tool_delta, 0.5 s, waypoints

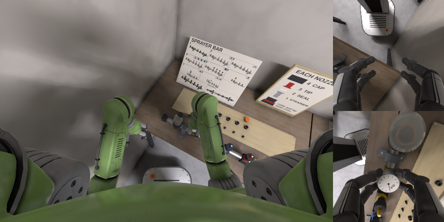R 140 696 252, 0 100 -1, 22 1 97, 21, tips 18 -19 144, 18 18 145, -18 28 146, -18 -28 147. L -148 643 202, 0 100 0, -100 0 -1, 60, tips 18 38 147, 18 -38 147, -18 -38 147, -18 38 147. Base. Head 0 63. Camera 809, 0 89 45, 100 0 0

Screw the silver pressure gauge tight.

R495500500499500504490t500499500i500500500m500500501r500500500 L501498500500500500499t500500500i500500500m500500500r500500500 B500500500
